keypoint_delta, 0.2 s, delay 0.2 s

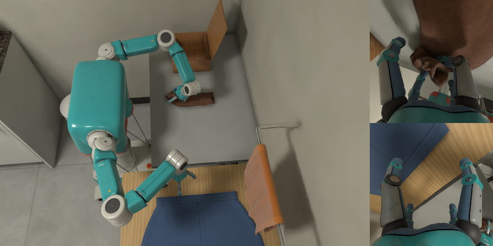R -38 1285 444, 0 100 0, -8 0 100, 126, tips 0 -73 123, 72 0 123, 0 72 123, -72 0 123. L -54 1401 994, -40 83 39, 59 56 -58, 26, tips 0 23 123, 68 0 123, 0 -17 123, -68 0 123. Camera 1429, -1 87 50, 100 1 0

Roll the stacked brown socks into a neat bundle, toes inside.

R500500500 L500481501511507488504507496t500501500i500500500m500500500r500500500
